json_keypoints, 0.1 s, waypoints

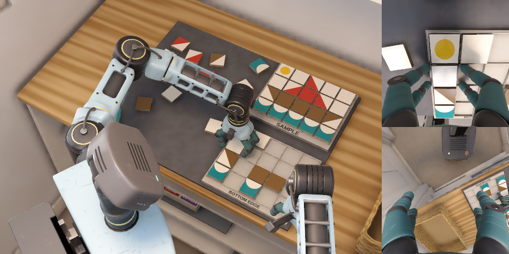R 372 -175 335, 0 0 -100, 0 100 0, 112, tips 19 -66 131, 19 66 131, -19 66 131, -19 -66 131. L 482 231 38, 0 0 -100, 47 -88 0, 55, tips 18 35 130, 19 -36 131, -19 -36 131, -19 35 131. Base. Camera -41 -523 1509, 25 50 -83, 87 -50 -4
{"right": {"points": [372.2, -175.0, 454.9, 371.9, -240.8, 334.8, 371.9, -109.1, 334.9], "thumb": [18.6, -65.8, 131.2], "index": [18.6, 65.7, 131.2], "middle": [-18.6, 65.7, 131.2], "ring": [-18.6, -65.7, 131.2]}, "left": {"points": [482.3, 230.8, 158.0, 499.7, 198.2, 37.9, 464.3, 264.1, 38.2], "thumb": [18.5, 35.2, 130.4], "index": [18.6, -35.8, 131.0], "middle": [-18.6, -35.6, 130.9], "ring": [-18.6, 34.8, 130.7]}, "base": [0.0, 0.0, 0.000]}

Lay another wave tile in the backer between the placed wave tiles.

{"right": {"points": [372.0, -175.2, 454.7, 371.8, -240.9, 334.7, 371.8, -109.2, 334.8]}, "left": {"points": [473.4, 241.1, 176.9, 490.9, 208.1, 56.9, 455.6, 274.0, 56.9], "thumb": [18.5, 35.8, 130.4], "index": [18.6, -35.5, 131.0], "middle": [-18.6, -36.0, 130.9], "ring": [-18.6, 34.7, 130.7]}}
